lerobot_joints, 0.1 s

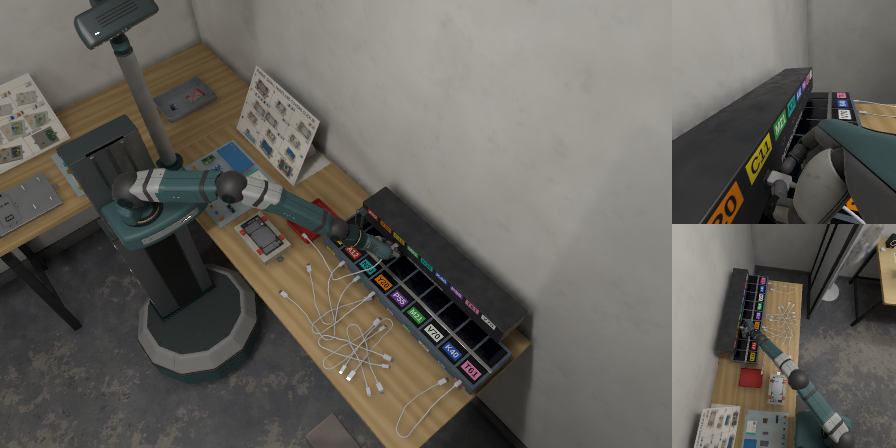R joints -44 74 52 -1 62, 638 608 121, -1 73 -69, 100 -1 -3, 5, tips 18 33 107, 18 59 108, 7 46 63. Torso joints 711. Base. Camera 1323 -138 1703, -46 34 -82, 63 78 -3
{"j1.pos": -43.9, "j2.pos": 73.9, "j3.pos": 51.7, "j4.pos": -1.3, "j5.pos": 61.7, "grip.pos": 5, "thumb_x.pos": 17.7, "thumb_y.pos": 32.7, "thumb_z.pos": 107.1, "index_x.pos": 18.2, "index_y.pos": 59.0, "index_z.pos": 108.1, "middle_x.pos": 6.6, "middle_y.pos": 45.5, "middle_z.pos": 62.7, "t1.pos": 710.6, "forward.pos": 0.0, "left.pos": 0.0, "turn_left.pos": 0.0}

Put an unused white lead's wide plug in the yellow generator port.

{"j1.pos": -43.9, "j2.pos": 74.0, "j3.pos": 51.5, "j4.pos": -1.2, "j5.pos": 61.7, "grip.pos": 0, "thumb_x.pos": 18.3, "thumb_y.pos": 35.7, "thumb_z.pos": 105.6, "index_x.pos": 18.7, "index_y.pos": 56.5, "index_z.pos": 106.6, "middle_x.pos": 6.6, "middle_y.pos": 45.5, "middle_z.pos": 62.7, "t1.pos": 710.6, "forward.pos": 0.0, "left.pos": 0.0, "turn_left.pos": 0.0}
